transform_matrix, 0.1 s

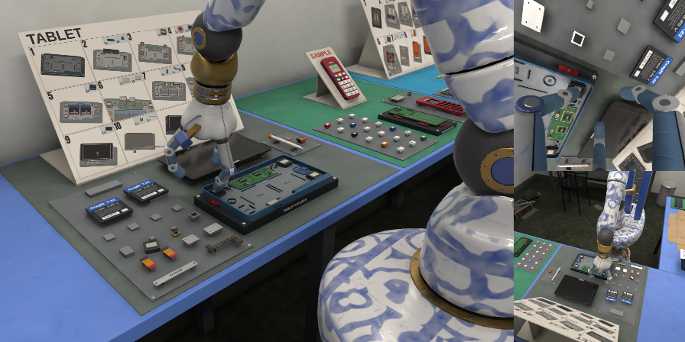R 523 56 45, 21 -1 -98, 97 -8 21, 67, tips 0 -41 144, 36 21 144, -36 21 144. Base. Camera -84 497 419, 65 -61 -45, -68 -73 -1
matrix: 0.076 0.975 0.210 0.523 0.997 -0.076 -0.005 0.056 0.011 0.209 -0.978 0.045; gripper: 0.067; thumb: 0.000 -0.041 0.144; index: 0.036 0.021 0.144; middle: -0.036 0.021 0.144
base: 0.000 0.000 0.000

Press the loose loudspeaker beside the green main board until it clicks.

matrix: 0.028 0.976 0.216 0.520 1.000 -0.027 -0.006 0.064 0.000 0.216 -0.976 0.056; gripper: 0.071; thumb: 0.000 -0.045 0.145; index: 0.035 0.020 0.143; middle: -0.035 0.020 0.143
